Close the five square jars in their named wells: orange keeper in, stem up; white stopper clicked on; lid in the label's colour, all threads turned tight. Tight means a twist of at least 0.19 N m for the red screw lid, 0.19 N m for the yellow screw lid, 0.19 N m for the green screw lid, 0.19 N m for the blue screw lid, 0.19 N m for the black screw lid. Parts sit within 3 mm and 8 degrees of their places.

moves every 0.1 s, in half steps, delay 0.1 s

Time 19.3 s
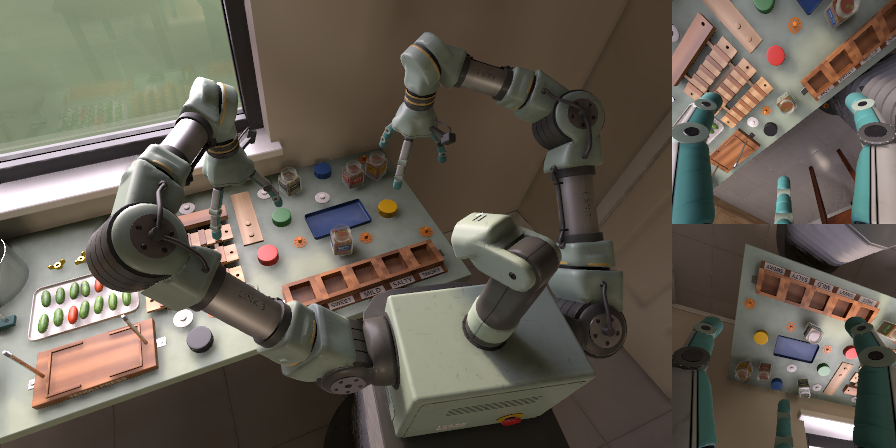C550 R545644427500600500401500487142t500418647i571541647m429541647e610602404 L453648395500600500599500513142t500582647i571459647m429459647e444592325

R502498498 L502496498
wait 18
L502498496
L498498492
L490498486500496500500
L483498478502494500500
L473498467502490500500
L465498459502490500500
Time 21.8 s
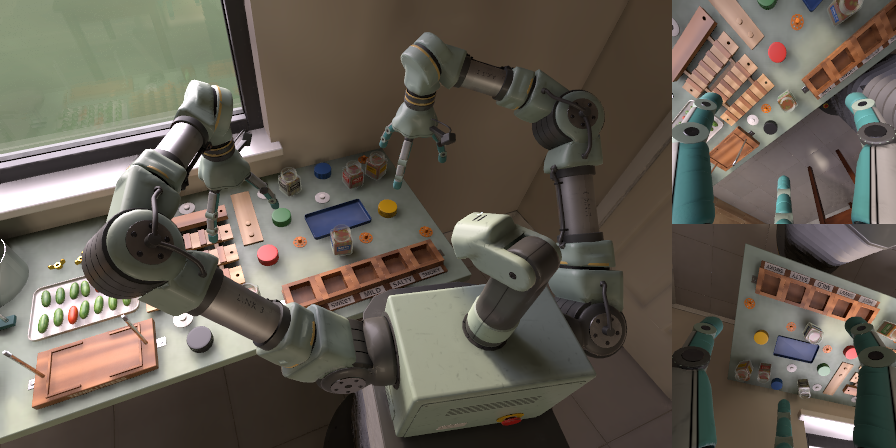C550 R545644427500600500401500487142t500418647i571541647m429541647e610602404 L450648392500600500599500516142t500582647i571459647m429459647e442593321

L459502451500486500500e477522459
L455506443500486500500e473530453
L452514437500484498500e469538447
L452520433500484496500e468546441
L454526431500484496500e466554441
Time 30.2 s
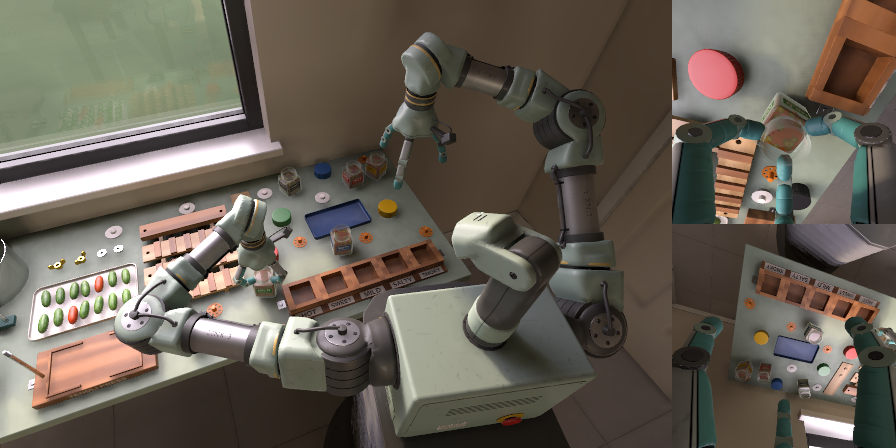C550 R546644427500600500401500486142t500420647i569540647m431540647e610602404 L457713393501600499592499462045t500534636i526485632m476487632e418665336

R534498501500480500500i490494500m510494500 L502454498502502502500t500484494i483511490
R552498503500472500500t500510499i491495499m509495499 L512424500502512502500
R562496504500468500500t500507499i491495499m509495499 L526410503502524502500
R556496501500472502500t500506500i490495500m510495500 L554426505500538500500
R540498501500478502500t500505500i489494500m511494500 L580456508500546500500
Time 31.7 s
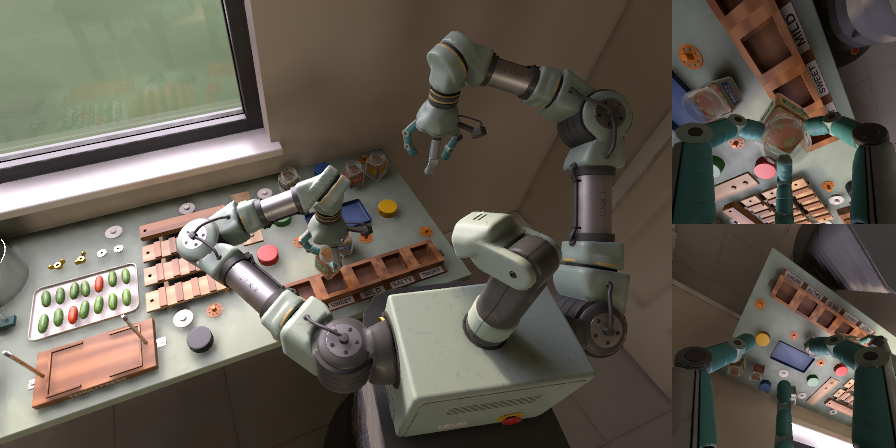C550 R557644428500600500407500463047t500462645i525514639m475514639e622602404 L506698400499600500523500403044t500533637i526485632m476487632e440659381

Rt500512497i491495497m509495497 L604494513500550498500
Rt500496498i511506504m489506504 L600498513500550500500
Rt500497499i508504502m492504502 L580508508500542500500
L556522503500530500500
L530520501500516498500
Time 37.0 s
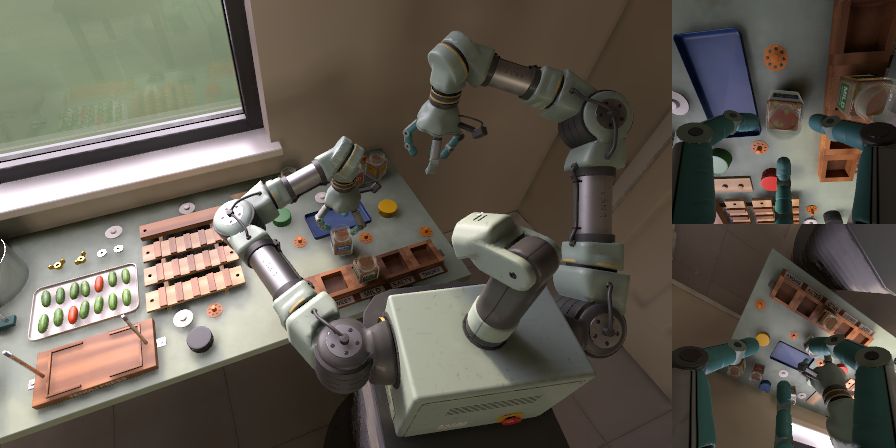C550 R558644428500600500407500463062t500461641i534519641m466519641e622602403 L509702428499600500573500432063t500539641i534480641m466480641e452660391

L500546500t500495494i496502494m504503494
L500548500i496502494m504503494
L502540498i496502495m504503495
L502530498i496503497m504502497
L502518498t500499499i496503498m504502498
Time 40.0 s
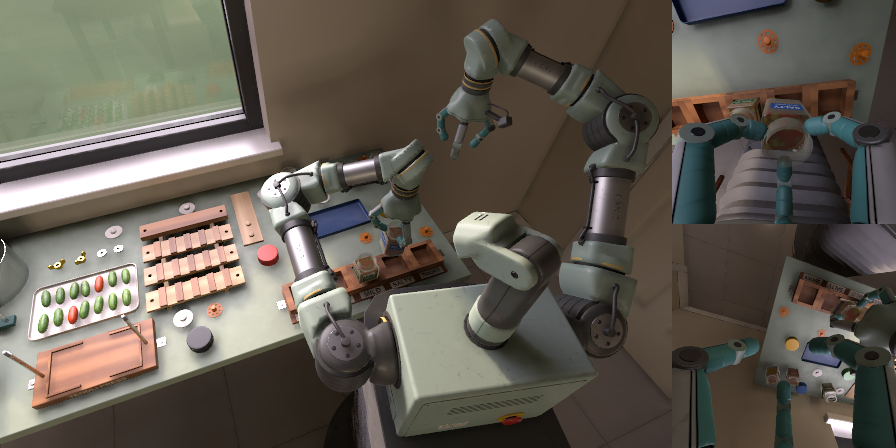C550 R577644440500600500401500487062t500461641i534519641m466519641e633603403 L544695411499600501565500576045t500533637i524486632m474486632e479657405

L504540494500484500500
L500518496
Lt500483490i486511492m514510493
L500496498
hold
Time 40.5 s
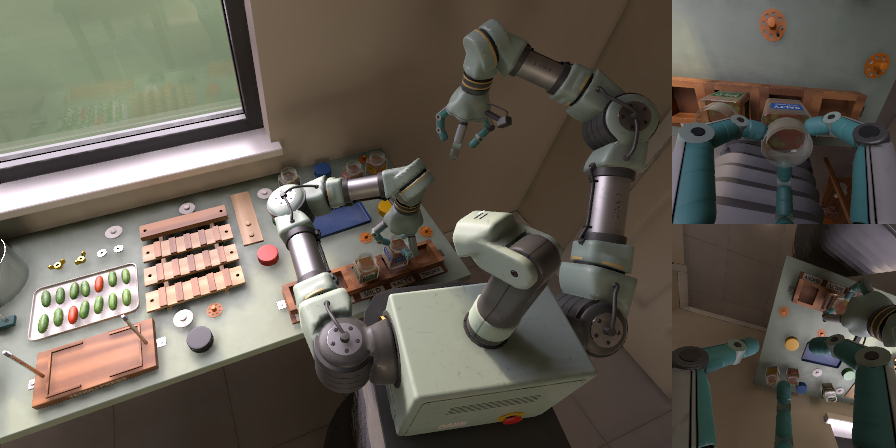C550 R577644440500600500401500487062t500461641i534519641m466519641e633603403 L545702410499600500557500582045t500533637i524487632m474486632e479662405

hold
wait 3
R498498496 L498496498
L496496498t500482489i487511493
hold
hold
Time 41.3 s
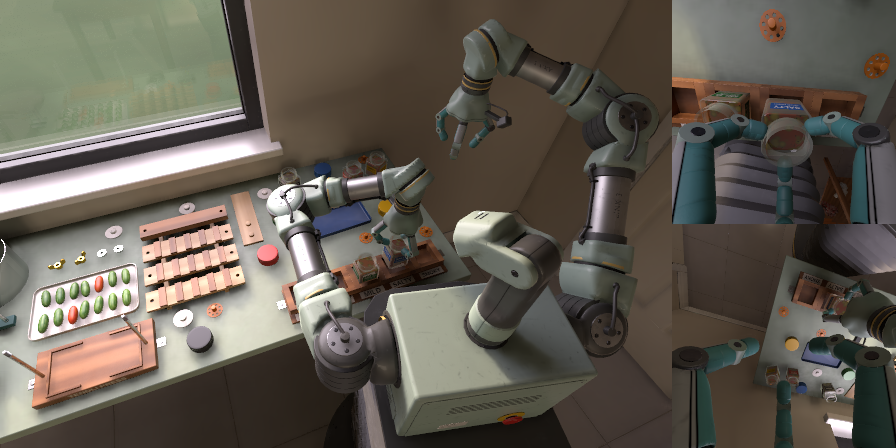C550 R576644440500600500401500487062t500461641i534519641m466519641e633603403 L545702410499600500557500582045t500533637i525487632m474486632e479662405

hold
L500508496506500494500
L500522494512498488500
L500534492
L500538494
L500534496
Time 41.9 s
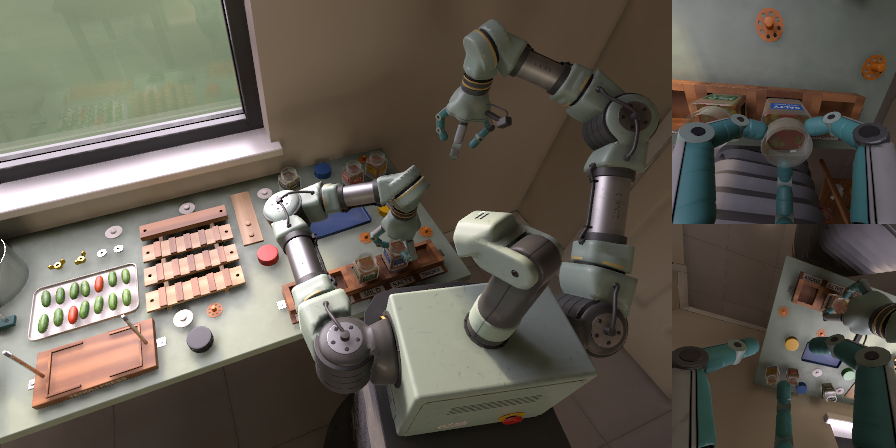C550 R576644440500600500401500487062t500461641i534519641m466519641e633603403 L545706410504600506557493582045t500533637i525487632m474486632e476668403

L500528498t500482488m514510494
L500516498
L498506498502500500500
L498498498
hold
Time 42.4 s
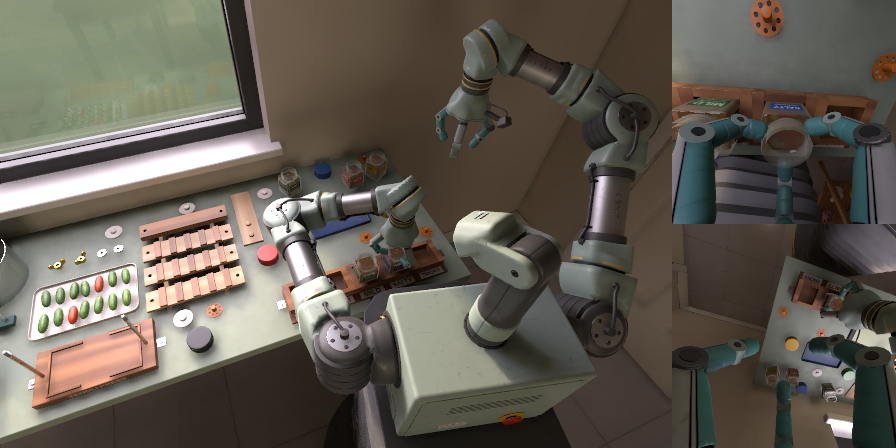C550 R576644440500600500401500487062t500461641i534519641m466519641e633603403 L545711410504600506557493582045t500533636i525487632m474486632e475671403

hold
L500496498t500486492i490508495m511507496
L500494498t500495498i496503499m504503499
L500488498t500501501i501500500m500500501
L500482498t500503503i502499500m498499500
L500468498t500503504i503499500m497498502
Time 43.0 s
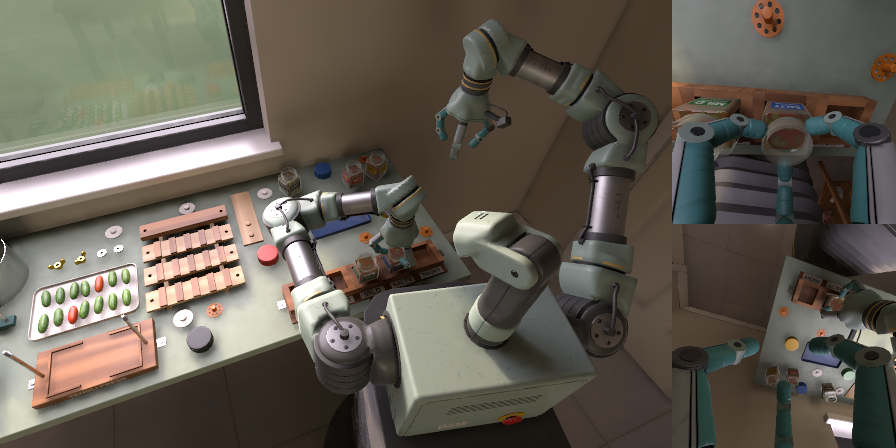C550 R576644440500600500401500487062t500461641i534519641m466519641e633603403 L545710410504600506557492582048t500535638i526486633m472486633e475670403

L496456500500500500500t500504505i503498502m497498503
L486448514498500500500t500504504i507495508m493495508
L471448535498500502500t500502501m495496507
L454466567496500504500t500500499m497497504
L442488593496500504500
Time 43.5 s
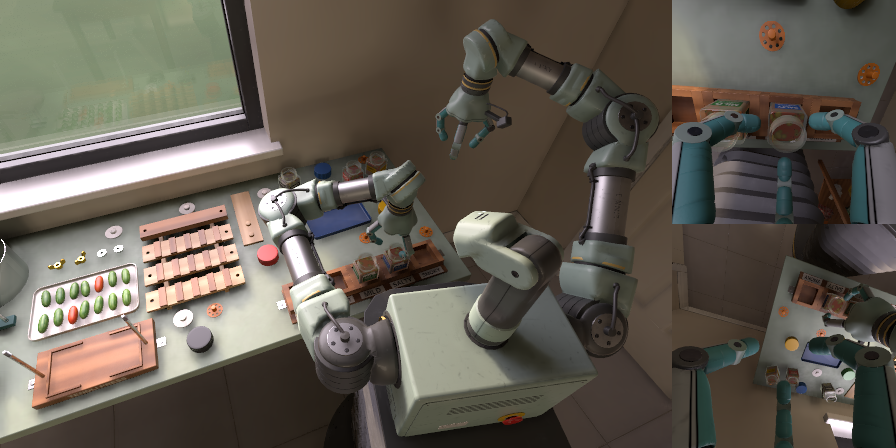C550 R576644440500600500401500487062t500461641i534519641m466519641e633603403 L541701415503600505557494582063t500539642i534481640m465480641e473661403

L435510604494500504500m501500500
L437526602494500504500t500497497i496502495m504502495
L448548585496500504500t500487492i489506492m511506492
L460564561498500504500t500488492m511506492
L477568533t500492494i491505496m510505495
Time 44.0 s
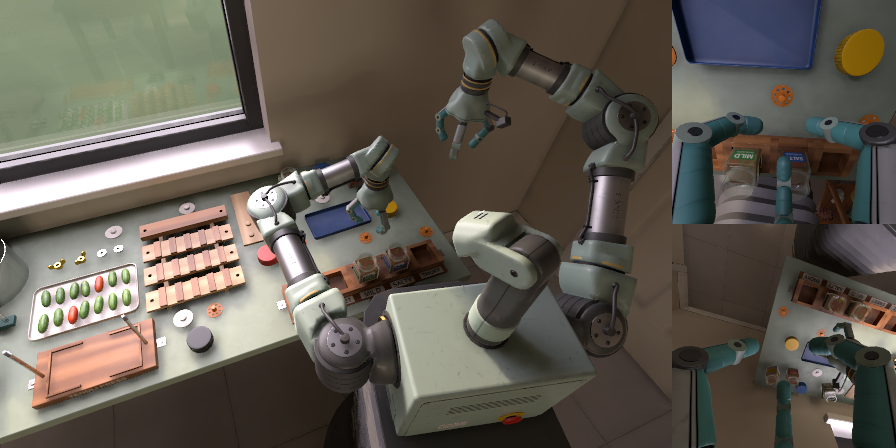C550 R576644440500600500401500487062t500461641i534519641m466519641e633603403 L528710436501600500557500582040t500527634i525486633m475486633e468661401

R500496496 L490558516i494503499m507504499
L496536504i495503500m505503500
Lt500498500
Lt500495500
L502498498500500500500t500496499i498501498m502501498
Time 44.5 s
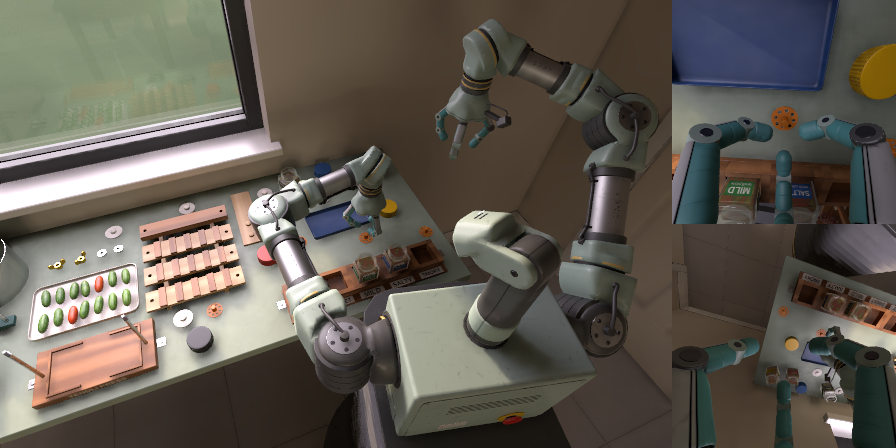C550 R576644440500600500401500487062t500461641i534519641m466519641e633603403 L527716438500600500557500582030t500525633i519489633m481489633e468666400

Lt500493497i493504495m508504495
Lt500500499i498501499m502501499
L500500496t500496498i493503497m506504497
L502514496t500501502i503498503m496498503e504520500
L502530496t500498502i501499502m499500502e508534500
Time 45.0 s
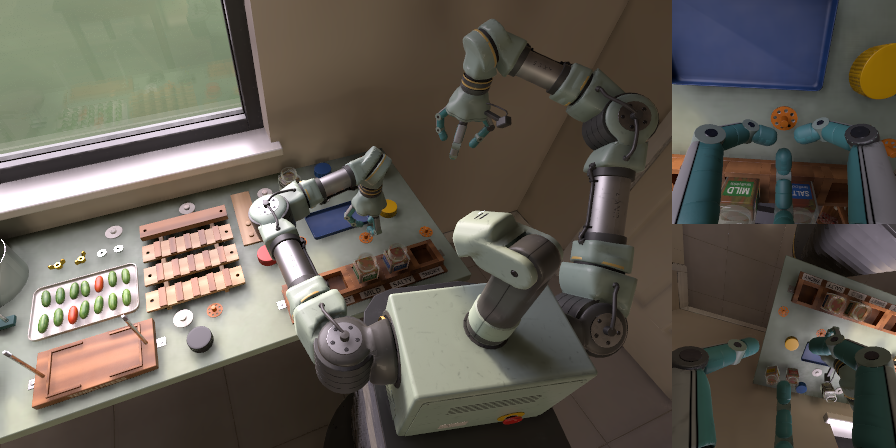C550 R576644440500600500401500487062t500461641i534519641m466519641e633603403 L527718438500600500557500582020t500520631i514491631m485491631e468666400

L502544496t500500501i501500501m500500501e506538498
L502548496t500497499i495503498m505503498e506534498
L500540496t500499500i499501500m501501500e504526498
L500530498t500496499i497502499m503502499e504522498
L500516498500500500500t500496501i498501502m502501502e502514498
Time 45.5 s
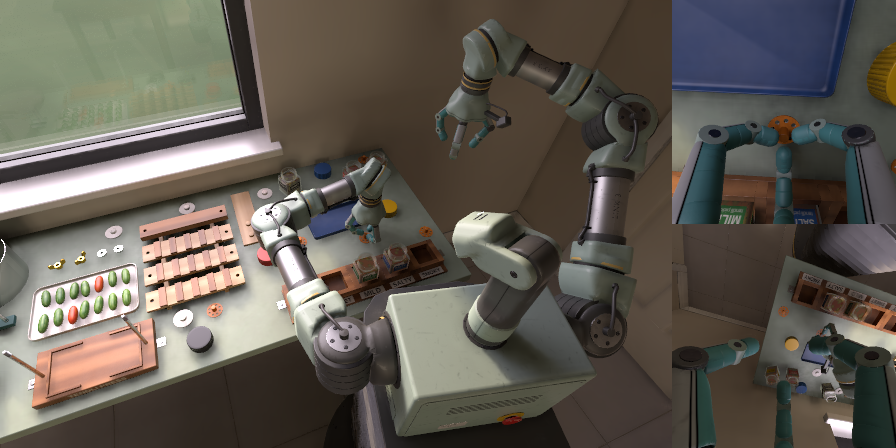C550 R576644440500600500401500487062t500461641i534519641m466519641e633603402 L528726437500600500557500582016t500518632i513492631m487493631e469673400

Lt500496501e504510500
Lt500496501i497502501m503501501
Lt500496500i496502500m504502500
Lt500500499i499500500m504503500
Lt500498499i497502498m503502498
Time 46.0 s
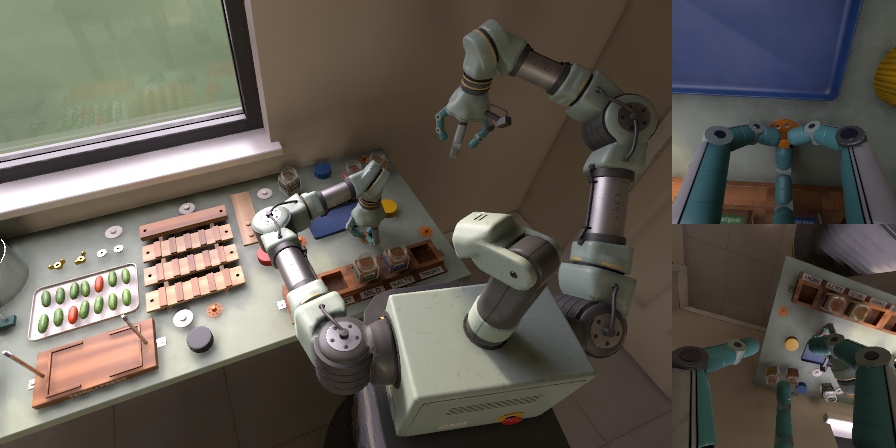C550 R576644440500600500401500487062t500461641i534519641m466519641e633603402 L528728437500600500557500582009t500513633i511494633m490494633e469674400

Lt500496497i494504495m506504495
R504498498 L500496498t500495497m505503495
R518498496500504500500 L500480498
R540498495500508500500 L500456498
R572498492500514500500 L500424498500504500500
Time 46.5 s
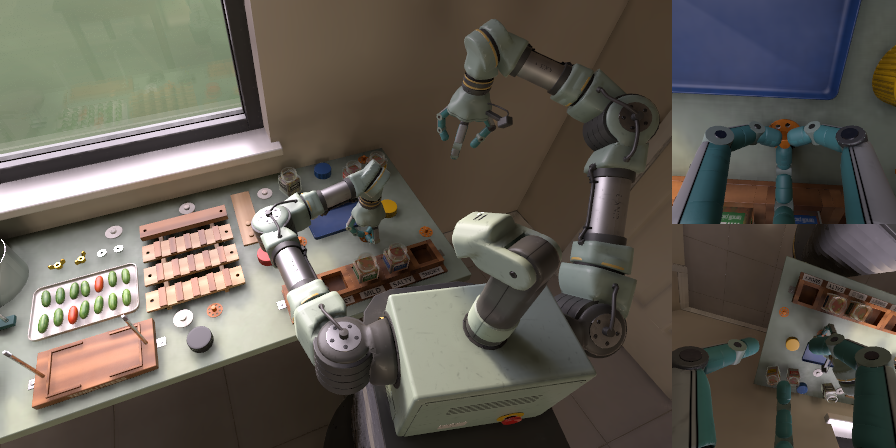C550 R580644440500600500401500490062t500461641i534519641m466519641e636603402 L528723437500600500557500582007t500513632i510495632m491495632e469672400

R600498489502520500500 L502400496500510500500
R624498487500524500500 L508384486500520500500
R638498488500526500500 L519384470500528500500
R642498488500526500500 L533408447500534500500
R640498488500526498500 L544436429500538500500e516462506
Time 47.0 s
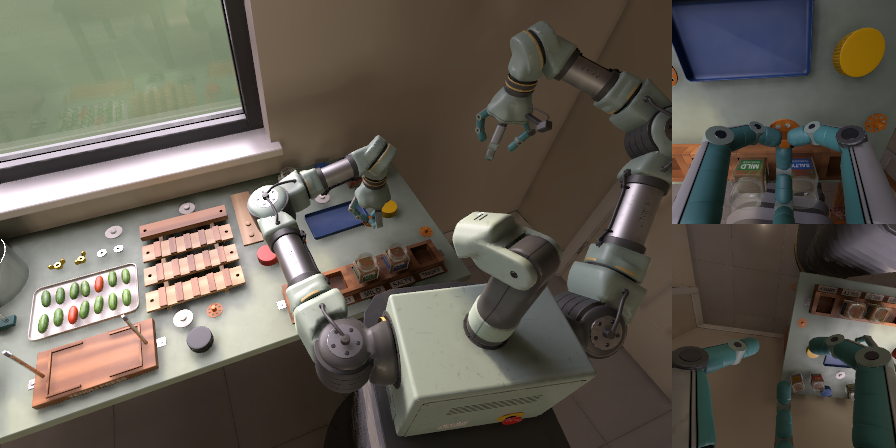C550 R605644438499600500400499506062t500461641i534519641m466519641e656605394 L530703433500600500569500573007t500513632i510495632m491495632e469656401

R624498489500524498500 L552462417500542500500e526486511
R602498491500520498500 L554472413500542500500
R570498492500514498500 L554478411500542500500
R544496493500510500500 L550484415498538500500
L538500435498530500500
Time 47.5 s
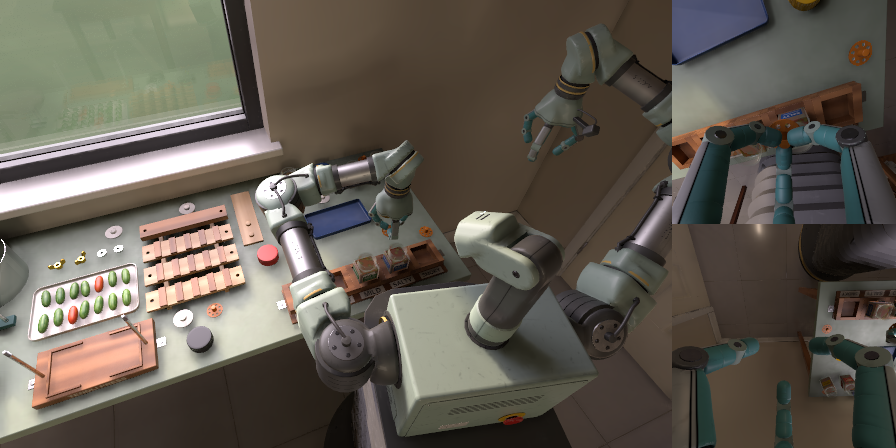C550 R627644437499600500402499521062t500461641i534519641m466519641e669607385 L543696414500600500589500546007t500513632i510495632m491495632e475653404

R506496496 L523514457498522500500
L511518478
hold
hold
hold
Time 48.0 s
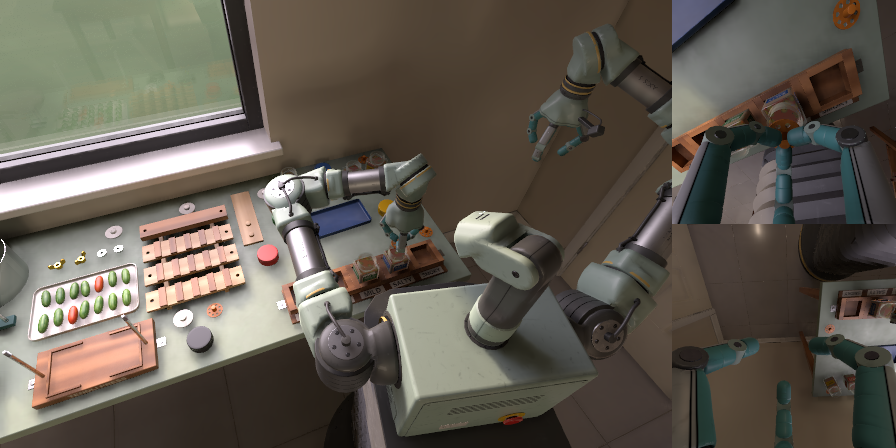C550 R627644437500600500402499521062t500461641i534519641m466519641e670608385 L546699410500600500592500539007t500513632i510495632m491495632e478654405

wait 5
R496496498 L496498498
hold
hold
hold
hold
L498508498492500494500
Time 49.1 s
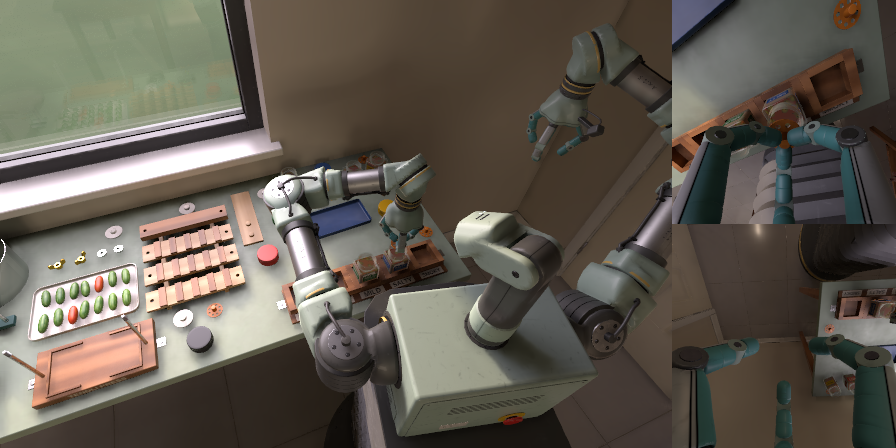C550 R627644437500600500402499521062t500461641i534519641m466519641e670607385 L545699410500600500592500539007t500513632i510495632m491495632e477654405

L498518498482500490500
L498528500482500490500
L498532500488500492500
L498530498
L498524496
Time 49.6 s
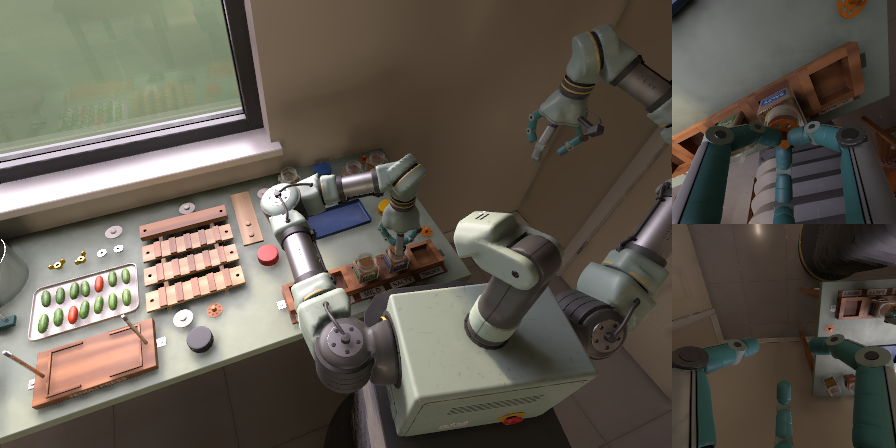C550 R627644437500600500402500521062t500461641i534519641m466519641e670607385 L546705410506599490592499540007t500513632i510495632m491495632e475662404

L498514496
hold
hold
hold
R498498498500488498500 L498496498t500497498i496503497m503502498
R498498498500476498500 Lt500499499i499501499m501501499
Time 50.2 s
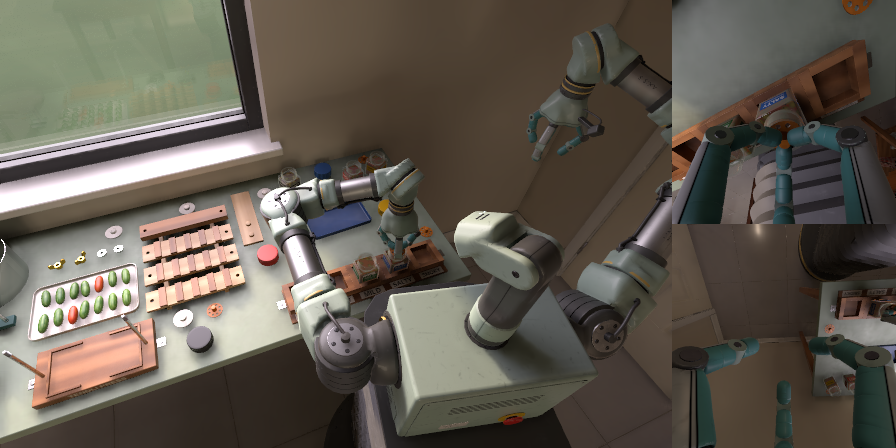C550 R627644437500600500402499521062t500461641i534519641m466519641e670607385 L545707410506599490592499540007t500513632i510495632m491495632e475663403

R498496498500460500500 L498494498t500501500i501500500m499500500
R498496498500448500500 Lt500502500i502499500m498499500
R498496496500440500500 L500494498t500503500i503498500m497498500
R498498496500436500500 L500492498500502500500t500504500i503498500m497498500
R498498496500434500500 L498480500502516500500t500503500i503498500m497498500
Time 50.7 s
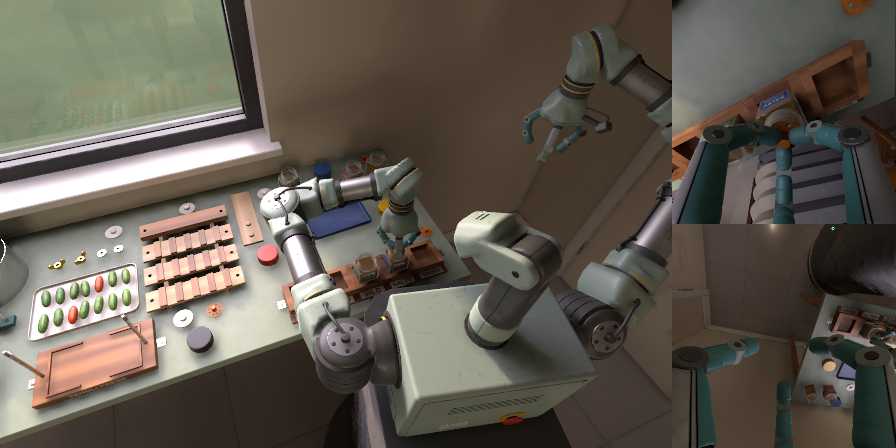C550 R627644437500600500402500482062t500461641i534519641m466519641e669606384 L546706410506599490592499539014t500516632i513493632m488493632e475663403

R498498498500434500500 L496466500504532498500m497498500
R498496498500434500500e494500504 L496452502508552498500i502499500e502454502
R498496498500436500500 L496448502510566498500t500503500i504498500m496498500
R498496496500442500500 L498454500510574498500
R498496496500452500500 L500466496510576498500
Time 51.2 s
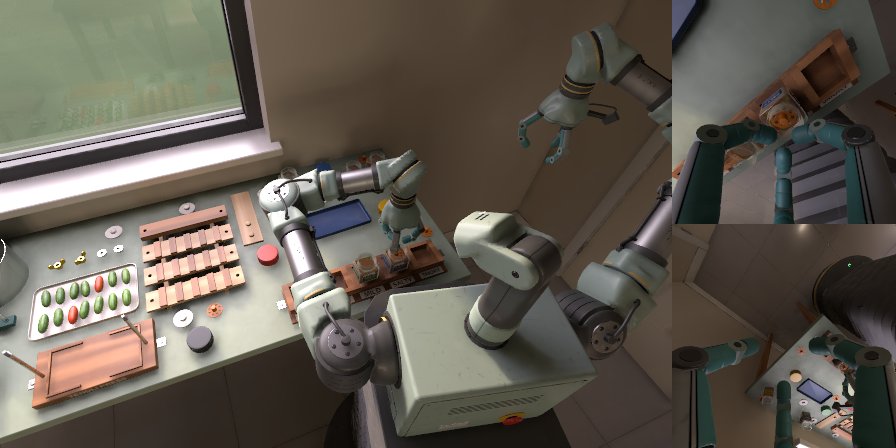C550 R627644437500600500419500441062t500461641i534519641m466519641e669606384 L545698411504600493600497508022t500519632i516491632m484491632e475653404

R498496496502466500500 L500480494508576500500
R498498498502480500500 L500486494508576500500
L500490494508574502500
R498498498500496500500 L500492494508568502500
L500494494506550502500e504490500
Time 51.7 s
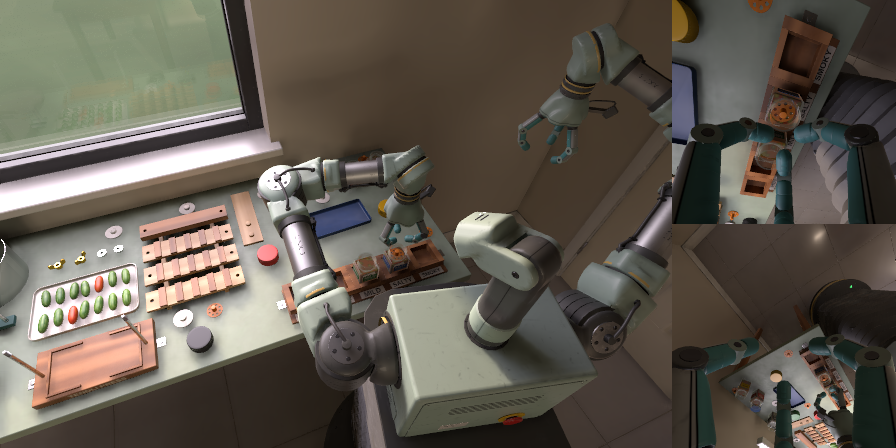C550 R627644437500600500433500426062t500461641i534519641m466519641e669606384 L545695410501600498588498453025t500521632i518490632m482490632e476644403

L500496496504532500500
L498496498502516500500
hold
L498498498500502500500
hold
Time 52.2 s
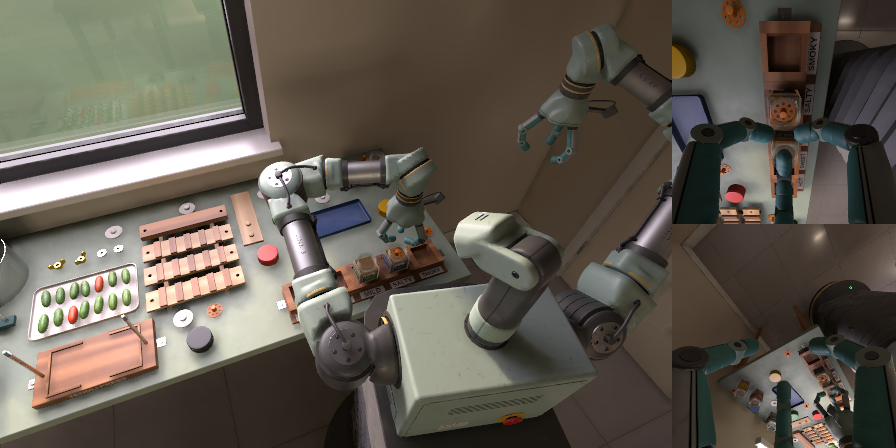C550 R627644437500600500433500426062t500461641i534519641m466519641e669606384 L545694410500600500577500436025t500521632i518490632m482490632e476644403

hold
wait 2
B500500505
B501499515
B501499526
B502499535
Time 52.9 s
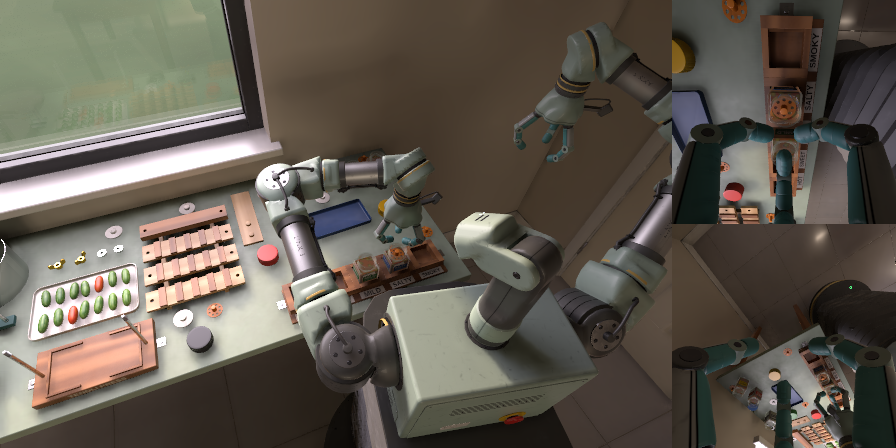C550 R623644440499600500436500423062t500461641i534519641m466519641e666606388 L542694409500600500579500439025t500521632i518490632m482490632e473644400

B502498545
B503498554
B503498561
B503497567
B503497573
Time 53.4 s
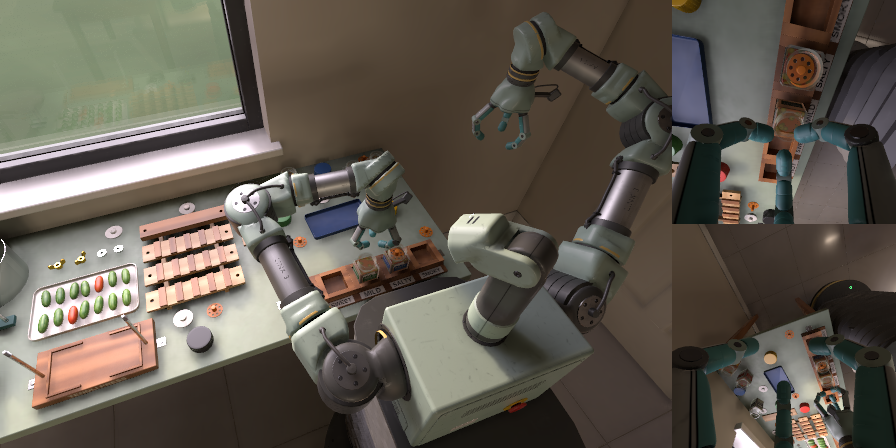C550 R596644451500600500454500411062t500461641i534519641m466519641e650606410 L524694405500600500590500457025t500521632i518490632m482490632e458644381

B504497577
B504497579
B504497580
B504497580
B504497578
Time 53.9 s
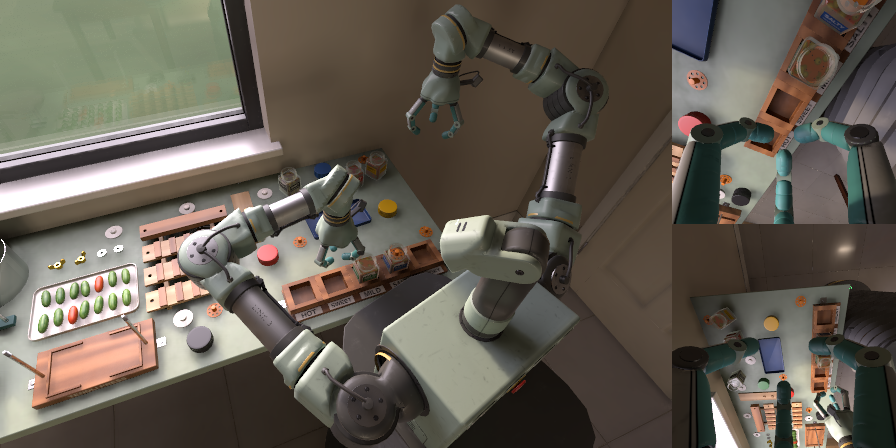C550 R556644458500600500482500402062t500461641i534519641m466519641e619606434 L500694392500600500599500485025t500521632i518490632m482490632e445644350

B503497575
B503497571
B503497565
B503498557
B502498549
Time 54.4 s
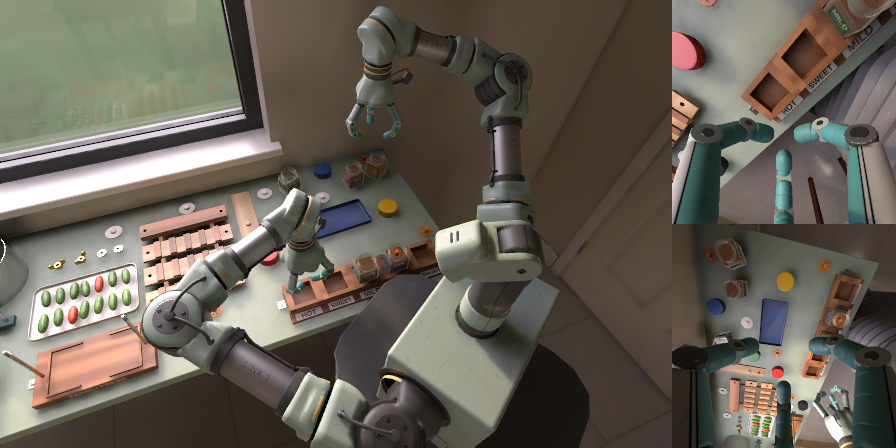C550 R521644453500600500507500400062t500461641i534519641m466519641e588606446 L484694376500600500599500511025t500521632i518490632m482490632e441644321

B502499541
B502499531
B501499520
B500499510
hold
